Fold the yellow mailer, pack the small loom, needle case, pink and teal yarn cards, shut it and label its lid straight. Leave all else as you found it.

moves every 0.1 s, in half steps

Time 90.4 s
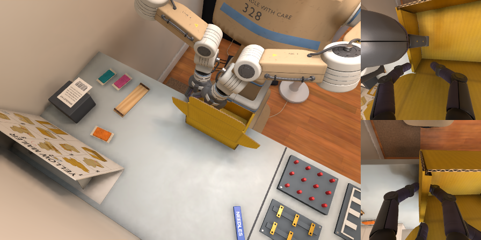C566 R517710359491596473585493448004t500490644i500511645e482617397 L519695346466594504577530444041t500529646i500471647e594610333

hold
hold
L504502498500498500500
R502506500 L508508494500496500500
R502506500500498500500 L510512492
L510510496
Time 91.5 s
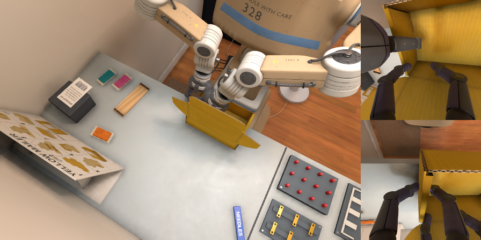C566 R517710358491596473586493449004t500490644i500511645e482617397 L522699344466594504578530446041t500529646i500471647e595613331

hold
hold
Rt500515493i500476488 L508494496t500503500i500497500
Rt500517492i500474486 L514490492
L516482492
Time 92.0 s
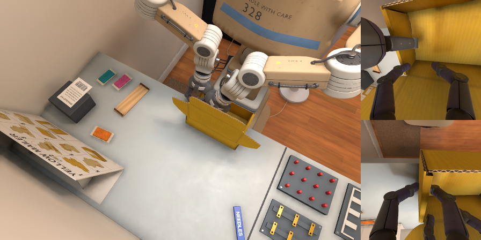C566 R517710358492596473586493449003t500491644i500510645e482617397 L523698343466594503578530446045t500531646i500469647e597612330

Ri500474486 L514476494t500499500i500502500
R504502498500502500500 L516470496498498498500t500493499i500510498
R504498498500504498500 L526470495496498496500t500497500i500503500
R504498498500504498500 L558472497490498490500t500492498i500511497
R504496498 L588472496484496484500t500502501i500497501
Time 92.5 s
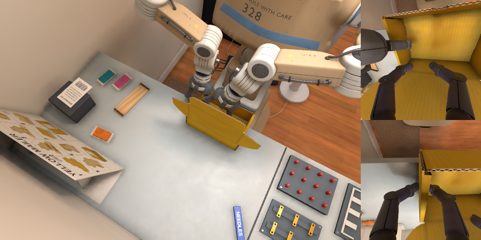C566 R517709357492596473585493447003t500491644i500510645e482617397 L532692341470595498580524446030t500525645i500478645e601607328

R504496500500502500500 L600474498482496480500e526454493
Rt500515493i500477489 L590480498484496482500t500504501e518460500
Rt500509496i500485494 L556490499490496488500
Rt500506498i500489496 L524496499
hold
